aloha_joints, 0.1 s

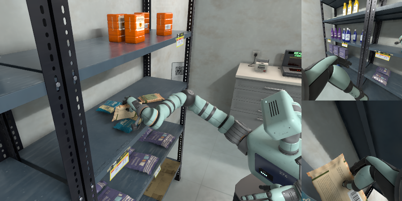R joints 140 82 -113 89 74 -138 136, 603 -528 1155, 10 -85 -52, 19 -50 85, 14, tips 13 21 105, 18 47 105, 4 47 105. L joints 96 84 -31 144 99 -77 140, 432 74 1072, 14 -76 -63, -99 -10 -10, 81, tips 13 10 103, 18 -89 104, 3 -89 105. Torso joints 106. Camera 928 311 1592, -44 -79 -42, -87 48 0
[1.683, 1.463, -0.543, 2.516, 1.728, -1.352, 2.441, 1.00, 0.013, 0.010, 0.103, 0.018, -0.089, 0.104, 0.003, -0.089, 0.105, 2.443, 1.434, -1.970, 1.561, 1.298, -2.403, 2.366, 0.17, 0.013, 0.021, 0.105, 0.018, 0.047, 0.105, 0.004, 0.047, 0.105, 0.106]

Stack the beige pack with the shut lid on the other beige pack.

[1.684, 1.462, -0.544, 2.517, 1.728, -1.353, 2.443, 1.00, 0.013, 0.010, 0.103, 0.018, -0.089, 0.104, 0.003, -0.089, 0.105, 2.449, 1.427, -1.966, 1.537, 1.260, -2.393, 2.341, 0.00, 0.014, 0.031, 0.103, 0.018, 0.043, 0.104, 0.004, 0.046, 0.104, 0.106]
